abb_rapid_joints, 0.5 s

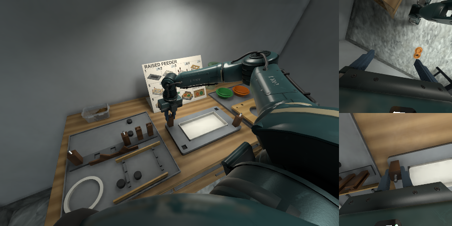R joints 95 56 -114 93 -88 71 46, 480 -324 83, 0 0 -100, -17 -99 0, 27. L joints 117 104 -86 133 106 -115 132, 237 409 282, 1 0 -100, -98 -18 -1, 110. Torso joints 405. Base. Head -35 42. Camera 97 -48 540, 61 -43 -67, -58 -82 0
T_ROB_R: MoveAbsJ [95.3,55.7,-113.7,93.0,-88.1,70.6,46.2], vmax, fine, tool0;
T_ROB_R: g_MoveTo 27.0;
T_ROB_L: MoveAbsJ [116.5,104.3,-86.4,132.9,105.9,-115.3,132.1], vmax, fine, tool0;
T_ROB_L: g_MoveTo 110.0;
Set_torso [405.0];
Set_base [0.0,0.0,0.0];
Set_head [-35.4,42.0];

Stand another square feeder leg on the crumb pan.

T_ROB_R: MoveAbsJ [95.3,55.8,-113.7,93.1,-88.2,70.7,46.3], vmax, fine, tool0;
T_ROB_R: g_MoveTo 41.0;
T_ROB_L: MoveAbsJ [116.6,104.3,-86.4,132.8,105.9,-115.4,132.1], vmax, fine, tool0;
Set_base [0.0,0.1,0.0];
